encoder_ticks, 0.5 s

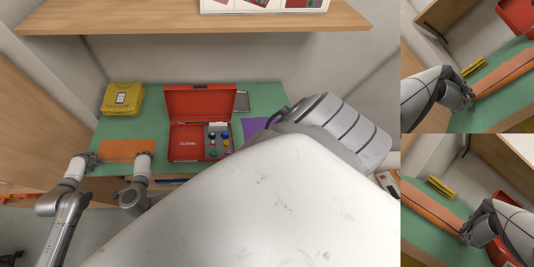R joints 9 0 -66 81 -60 -103 101, 467 -23 27, 42 -33 -84, 66 -52 54, 0, tips 16 38 134, 25 50 134, 6 49 135, -11 47 60. L joints 8 33 -36 100 35 -17 -4, 611 162 25, 42 -33 -85, -66 53 -53, 0, tips 17 -41 134, 27 -52 135, 6 -53 135, -11 -46 60. Torso joints 889. Base. Head -40 60. Camera 105 -41 712, 39 -33 -86, -64 -77 0
2152,2045,1301,2973,1368,876,3193,0,16,38,134,25,50,134,6,49,135,-11,47,60,2142,2426,1643,3180,2446,1854,2006,0,17,-41,134,27,-52,135,6,-53,135,-11,-46,60,889,0,0,2048,1595,2726

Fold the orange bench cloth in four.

2147,2045,1298,2972,1366,877,3196,12,15,31,134,27,69,136,7,70,136,-11,45,67,2141,2429,1643,3181,2448,1855,2006,11,15,-32,134,27,-69,136,7,-69,135,-11,-45,68,889,0,0,2048,1596,2726
